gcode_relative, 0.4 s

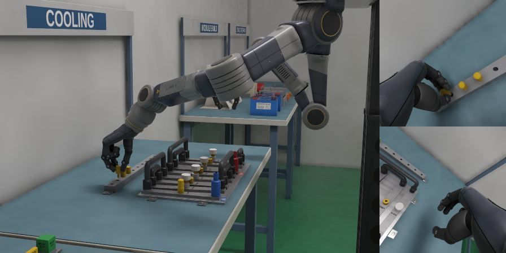R 394 -180 197, 0 0 -100, 100 0 0, 34, tips 15 23 125, 24 71 125, 6 72 125, -10 40 66, -21 39 59. L 630 240 61, 1 0 -100, -100 -1 -1, 8, tips 15 -35 125, 24 -56 125, 6 -60 126, -10 -40 60, -21 -40 55. Base. Camera 37 1579 440, 27 -95 -18, -96 -27 0

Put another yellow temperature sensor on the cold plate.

T1 G91 G1 X0.0 Y0.0 Z0.0 A0.0 B0.0 C0.0 S33.4
T2 G91 G1 X-35.3 Y-8.0 Z58.0 A0.0 B0.0 C7.5 S0.0
T2 M100 (middle) 0.1 0.9 -0.3
T2 M100 (ring) 0.1 -0.9 -1.1
T2 M100 (little) -0.8 -0.8 -1.0
